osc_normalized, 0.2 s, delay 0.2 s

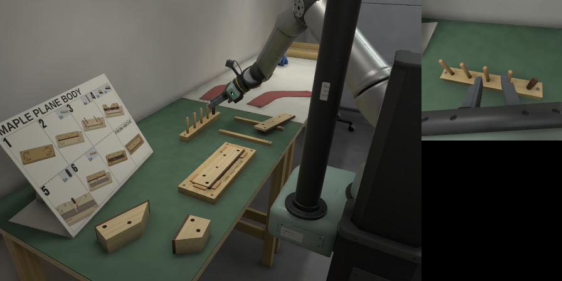R 363 616 905, -21 75 -62, 96 27 0, 30. Camera -656 66 1365, 77 42 -47, 48 -88 1

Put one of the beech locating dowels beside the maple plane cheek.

[0.024, 0.082, -0.100, 0.018, 0.000, -0.039, 0.45]
